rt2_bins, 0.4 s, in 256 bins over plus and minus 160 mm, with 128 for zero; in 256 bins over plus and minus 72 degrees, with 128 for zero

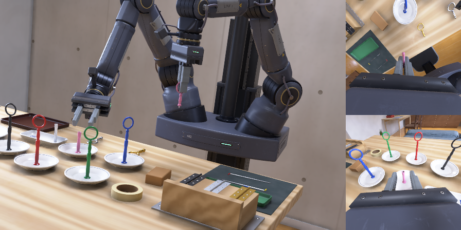R 600 -265 888, 88 28 -37, 31 -95 1, 34. L 517 -10 1023, 0 0 -100, -71 -70 0, 4. Camera 1753 424 1223, -92 -34 -21, -36 92 12

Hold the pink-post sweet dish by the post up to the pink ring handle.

0 145 134 111 128 128 128 194 128 128 128 128 128 128 255
